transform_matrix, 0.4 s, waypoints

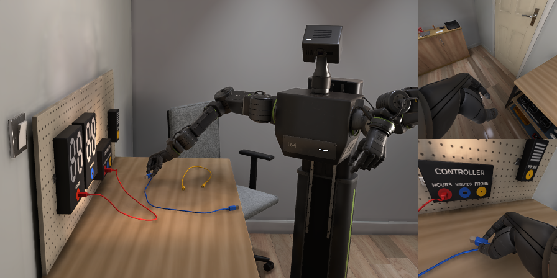R 259 -598 51, 57 -4 -82, -11 -99 -3, 2, tips 13 28 104, 13 48 105, 5 38 54, -8 35 48, -18 34 44. L 419 233 281, 1 -55 -84, -87 -41 26, 13, tips 12 -21 104, 13 -57 105, 6 -36 62, -8 -34 55, -18 -32 50. Base. Camera 1671 558 654, -82 -52 -24, -54 84 3
right matrix: 0.816 -0.110 0.567 0.259 -0.108 -0.993 -0.038 -0.598 0.568 -0.030 -0.823 0.051; gripper: 0.002; thumb: 0.013 0.028 0.104; index: 0.013 0.048 0.105; middle: 0.005 0.038 0.054; ring: -0.008 0.035 0.048; little: -0.018 0.034 0.044
left matrix: 0.487 -0.874 0.009 0.419 -0.728 -0.411 -0.549 0.233 0.483 0.261 -0.836 0.281; gripper: 0.013; thumb: 0.012 -0.021 0.104; index: 0.013 -0.057 0.105; middle: 0.006 -0.036 0.062; ring: -0.008 -0.034 0.055; little: -0.018 -0.032 0.050
base: 0.000 0.000 0.000

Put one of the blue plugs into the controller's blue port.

right matrix: 0.750 -0.258 0.609 0.266 -0.397 -0.912 0.104 -0.604 0.528 -0.320 -0.786 0.064; gripper: 0.000; thumb: 0.014 0.036 0.102; index: 0.015 0.039 0.103; ring: -0.009 0.036 0.047; little: -0.018 0.035 0.044
left matrix: 0.486 -0.874 0.009 0.419 -0.728 -0.411 -0.548 0.233 0.483 0.260 -0.836 0.281; thumb: 0.012 -0.022 0.105; index: 0.012 -0.057 0.105; ring: -0.008 -0.035 0.055; little: -0.018 -0.032 0.049
